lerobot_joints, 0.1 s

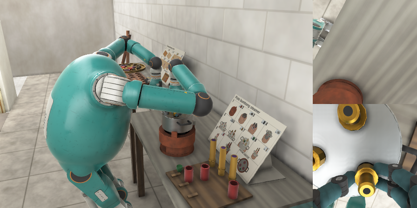R joints 87 37 -54 116 83 -107 163, 378 -30 231, 0 0 -100, 35 -94 0, 22, tips 0 -19 145, 12 19 146, -12 19 146. L joints 97 84 -84 133 -91 76 101, 362 245 191, 0 2 -100, 87 50 1, 126, tips 0 95 132, 12 -93 134, -12 -93 134. Torso joints 444. Base. Camera -86 -1190 769, 28 89 -37, 95 -31 -2
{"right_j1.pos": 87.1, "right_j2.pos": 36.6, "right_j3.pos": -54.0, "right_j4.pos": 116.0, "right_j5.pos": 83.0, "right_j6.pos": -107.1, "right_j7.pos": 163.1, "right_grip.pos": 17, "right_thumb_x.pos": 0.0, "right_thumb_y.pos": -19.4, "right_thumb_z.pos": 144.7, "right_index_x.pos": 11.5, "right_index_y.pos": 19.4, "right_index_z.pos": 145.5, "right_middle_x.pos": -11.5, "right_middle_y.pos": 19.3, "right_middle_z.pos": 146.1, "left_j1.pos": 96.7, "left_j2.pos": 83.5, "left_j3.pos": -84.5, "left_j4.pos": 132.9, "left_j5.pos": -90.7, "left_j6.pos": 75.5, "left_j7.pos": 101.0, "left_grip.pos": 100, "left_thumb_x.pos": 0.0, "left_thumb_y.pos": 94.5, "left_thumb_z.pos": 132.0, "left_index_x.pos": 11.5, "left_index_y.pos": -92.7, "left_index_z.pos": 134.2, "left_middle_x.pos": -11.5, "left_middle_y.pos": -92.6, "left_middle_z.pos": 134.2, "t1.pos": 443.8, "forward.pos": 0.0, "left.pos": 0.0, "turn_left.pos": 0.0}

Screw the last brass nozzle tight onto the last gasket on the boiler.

{"right_j1.pos": 88.5, "right_j2.pos": 37.7, "right_j3.pos": -55.9, "right_j4.pos": 116.1, "right_j5.pos": 84.1, "right_j6.pos": -105.2, "right_j7.pos": 163.2, "right_grip.pos": 6, "right_thumb_x.pos": 0.0, "right_thumb_y.pos": -16.9, "right_thumb_z.pos": 143.7, "right_index_x.pos": 11.5, "right_index_y.pos": 18.0, "right_index_z.pos": 145.0, "right_middle_x.pos": -11.5, "right_middle_y.pos": 17.3, "right_middle_z.pos": 145.6, "left_j1.pos": 96.9, "left_j2.pos": 83.6, "left_j3.pos": -84.3, "left_j4.pos": 133.0, "left_j5.pos": -90.5, "left_j6.pos": 75.7, "left_j7.pos": 101.0, "left_grip.pos": 100, "left_thumb_x.pos": 0.0, "left_thumb_y.pos": 95.2, "left_thumb_z.pos": 131.4, "left_index_x.pos": 11.5, "left_index_y.pos": -93.5, "left_index_z.pos": 134.1, "left_middle_x.pos": -11.5, "left_middle_y.pos": -93.6, "left_middle_z.pos": 134.0, "t1.pos": 443.1, "forward.pos": 0.0, "left.pos": -0.2, "turn_left.pos": 0.0}
